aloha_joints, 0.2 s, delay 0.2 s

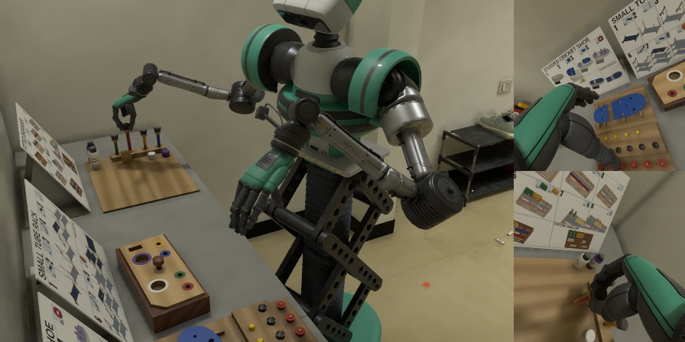R joints -20 40 52 102 32 -77 23, 298 -676 179, 0 -2 -100, 59 -80 1, 14, tips 15 32 124, 24 60 126, 6 63 125, -10 43 56, -22 42 51. L joints 37 49 -18 128 45 -100 39, 456 230 314, 0 0 -100, -100 0 0, 96, tips 15 12 123, 21 -106 124, 4 -106 125, -12 -107 122, -28 -104 102. Torso joints 308. Base. Camera 995 864 844, -57 -68 -46, -76 65 -1
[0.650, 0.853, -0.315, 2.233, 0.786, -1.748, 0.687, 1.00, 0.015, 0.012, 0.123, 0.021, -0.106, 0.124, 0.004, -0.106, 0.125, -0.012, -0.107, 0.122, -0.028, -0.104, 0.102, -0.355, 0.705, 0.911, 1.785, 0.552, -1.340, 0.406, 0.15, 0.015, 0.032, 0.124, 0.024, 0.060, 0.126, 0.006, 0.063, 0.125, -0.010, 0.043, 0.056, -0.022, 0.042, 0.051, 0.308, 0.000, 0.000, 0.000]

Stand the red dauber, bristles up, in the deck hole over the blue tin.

[0.648, 0.853, -0.315, 2.233, 0.786, -1.746, 0.687, 1.00, 0.015, 0.012, 0.123, 0.021, -0.106, 0.124, 0.004, -0.106, 0.125, -0.013, -0.107, 0.122, -0.028, -0.104, 0.102, -0.354, 0.684, 0.780, 1.996, 0.599, -1.381, 0.385, 0.00, 0.017, 0.047, 0.120, 0.022, 0.052, 0.123, 0.006, 0.056, 0.122, -0.010, 0.043, 0.055, -0.021, 0.041, 0.051, 0.308, 0.000, 0.000, 0.000]
